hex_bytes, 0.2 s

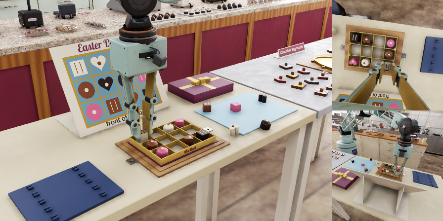R -67 442 842, 0 100 0, -79 0 -62, 25. Base. Camera 503, 0 42 91, 100 0 0

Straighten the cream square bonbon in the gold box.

8027FB856800800800DBE800800800
